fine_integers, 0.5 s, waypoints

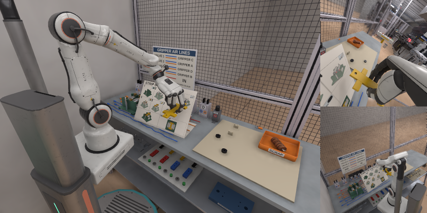R 365 -283 209, 4 -9 -99, -31 -95 7, 24, tips 21 42 176, 34 87 178, 9 88 178, -15 61 79, -31 59 72. Base. Camera -408 -561 640, 80 39 -45, 43 -90 -2
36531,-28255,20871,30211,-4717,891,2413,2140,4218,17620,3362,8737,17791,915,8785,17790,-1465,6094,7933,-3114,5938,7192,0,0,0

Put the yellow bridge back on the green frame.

41863,-9302,24669,30475,-4579,543,956,2444,6742,16788,3152,7397,17363,810,7533,17209,-1502,6144,7900,-3044,5931,7186,-14,1,4
